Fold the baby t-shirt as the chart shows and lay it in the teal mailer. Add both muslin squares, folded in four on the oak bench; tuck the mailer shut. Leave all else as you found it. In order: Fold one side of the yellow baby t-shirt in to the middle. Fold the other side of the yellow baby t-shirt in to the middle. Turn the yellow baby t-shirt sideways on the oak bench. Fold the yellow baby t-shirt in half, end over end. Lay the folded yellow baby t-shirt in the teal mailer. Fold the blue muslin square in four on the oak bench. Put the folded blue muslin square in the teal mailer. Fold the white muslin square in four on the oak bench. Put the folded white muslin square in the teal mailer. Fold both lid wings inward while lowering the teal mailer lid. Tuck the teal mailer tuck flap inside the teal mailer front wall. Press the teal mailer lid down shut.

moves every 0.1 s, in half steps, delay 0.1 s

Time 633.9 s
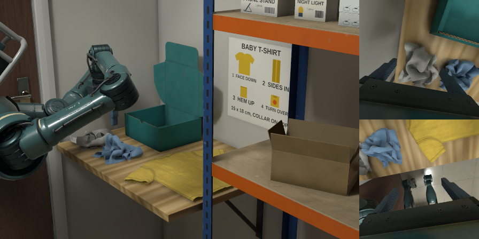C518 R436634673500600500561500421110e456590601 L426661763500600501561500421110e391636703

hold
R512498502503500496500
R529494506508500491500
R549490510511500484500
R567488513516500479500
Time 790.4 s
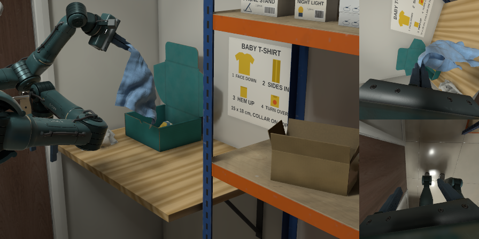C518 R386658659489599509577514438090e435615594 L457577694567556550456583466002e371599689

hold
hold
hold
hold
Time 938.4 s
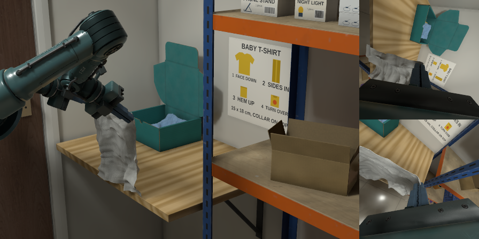C518 R460621626565567536576440474002e454544550 L424621675570548553537413532001e336628692

R495542493 L495542493e474542468
R502542498 L500544498e477536471
R508544502500500502500 L506544503497500504500e482526478
R509544504497500504500 L509544506495500505500e484522477
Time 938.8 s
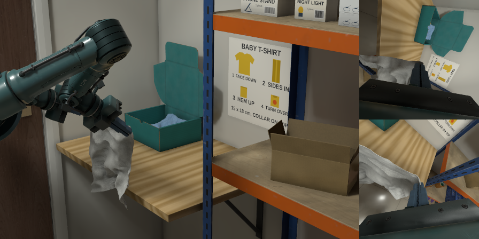C518 R460630624565567536576440475002e456550553 L423630674570548553537412531001e331636686

R513542507497500504500 L513544507495500505500e488524475
R514538511499500504500 L515540509497500506500e493518482
R516532511e509532506 L516532511497500506500e500506492
R520526514e513538498 L518526514495500505500e504500499
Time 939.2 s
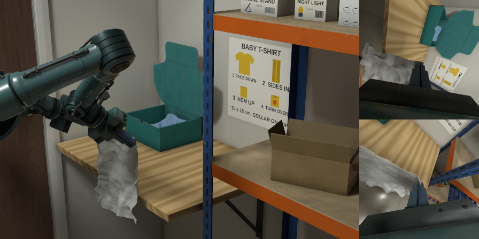C518 R463639626563569535578442475002e458556555 L426639675568553551540415534001e329639683

R525522517e510534500 L523524519495500503500e510498502
R528520522500500502500e505522507 L528522522497500504500e514496503
R532518525 L530518524495500505500
R534518525 L532516526495500505500
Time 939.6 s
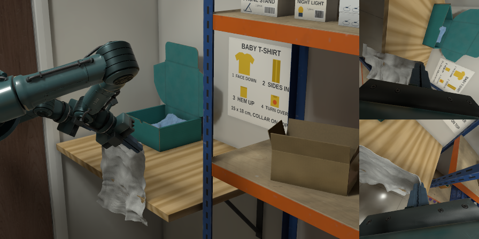C518 R468644631562570535578442476002e460561556 L432644679566557549543418537001e332638683

R534516525 L533516527495500505500
R536514525 L535514527497500504500
R534512525498500502500 L534512525497500504500
R534510525 L532510525497500504500e526490505
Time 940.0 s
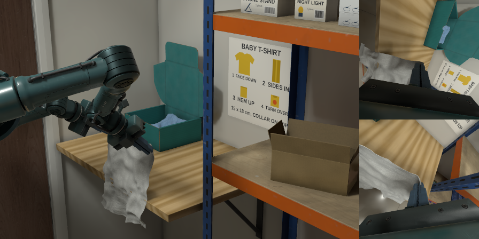C518 R476647636562570534578443476002e459564559 L439647685564561548546420539001e337637683

R532508525e503522507 L532508525e526488505
R532508523e506532501 L532508525498500502500
R534506523e503526505 L532508525
R534506525 L533506527
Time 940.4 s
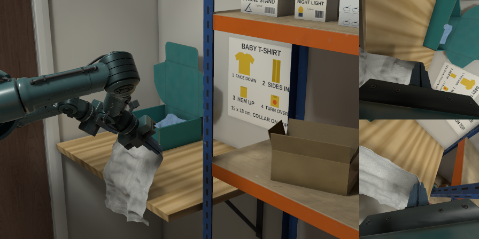C518 R483649641562571534579443476002e460569561 L446649691563562547548422540001e343635683

R534506525 L532508526500500502500
R534506525 L532506526
R534504525 L534504525
R534504525 L534504525498498502500
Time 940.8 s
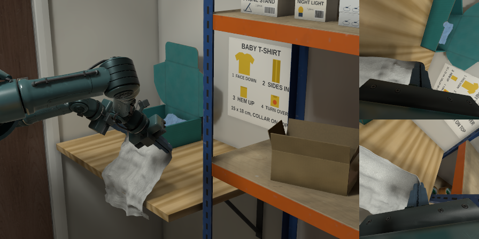C518 R491651648562571534579443476002e459572565 L455651697562563546549423540001e348633683

R534504525 L532506526
R534504525 L532504526
R534504523 L532504526e526482503
R534502523 L534502525
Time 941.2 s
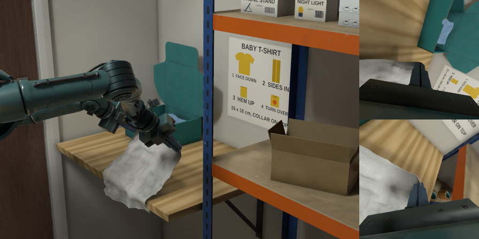C518 R498652653562571534579443476002e457575570 L461652702561564546549423541001e355630682

R534502525 L533502527500500500500
R534502525 L532504526
R534502525 L532504526
R534504525 L534502525
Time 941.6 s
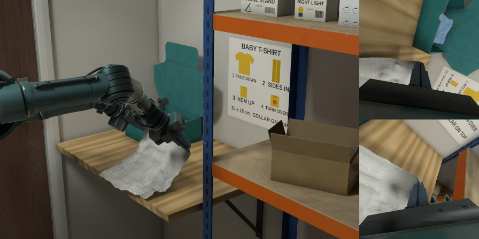C518 R505652658562571534579443477002e455579575 L469653707561564546549423541001e361626681

R536502523 L534502525
R534502523 L532502526500500500500
R528500522 L524500521
R521500516 L517500516
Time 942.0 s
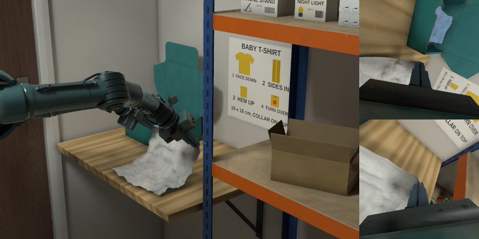C518 R513653664562571534579443476002e451586582 L476653713561564546549423541001e368622679

R511500506 L509500508
hold
L500500502
hold
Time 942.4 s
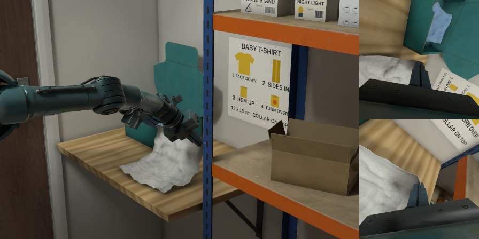C518 R515653665562571534579443476002e450587583 L478653714561564546549423541001e370621678

hold
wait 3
R495500495 L494498497
R488500489500502498500 L488496489498500502500
R483498484502502498500 L481496484497500504500
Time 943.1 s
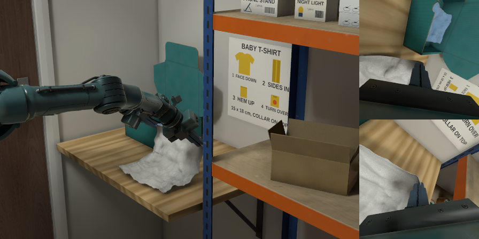C518 R513653664562570534578442476002e451585582 L477652713561565546550424542001e369622679

R477498481502502498500 L478498479497500504500e482508511
R475500481 L478500479497500504500
R475500481500500498500 L478500479497500504500
R475500481500500498500 L478500479497500504500
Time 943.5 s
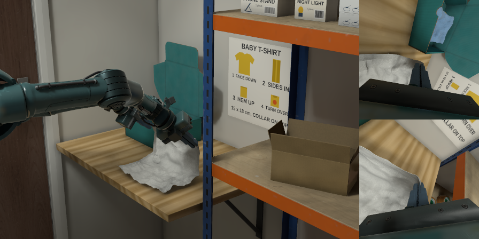C518 R508653660564569534577442475002e454580576 L472652709560567544552426543001e364624680

R477500483 L478500479497500504500
R477504483 L478504479497500504500
R475506481500500502500 L478508479497500504500
R476510479499500504500 L478510479497500504500
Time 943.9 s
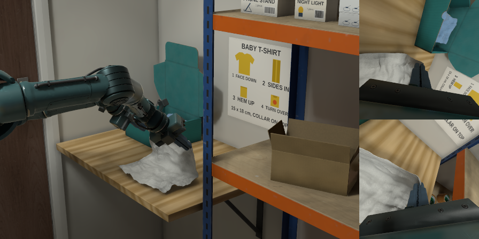C518 R503653656564569535577442475002e456577572 L467653704558569543554428544001e361627681

R478514479 L478512479
R479516482497500504500 L479514482498498502500
R477516481 L479516482497500504500e485508503
R479516482497500504500 L479516482497500504500e485506505
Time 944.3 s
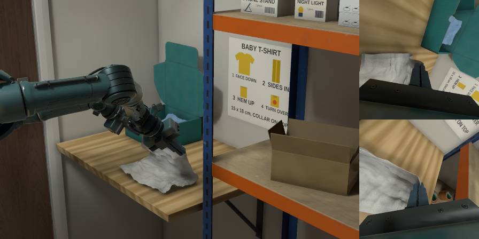C518 R498656652562571534578443476002e457577570 L462656700556571542555430545001e357630681

R479516482 L479518482497500504500
R479518484499500504500 L481518482
R481520484 L483518482498500502500
R483520482 L483520484497500504500
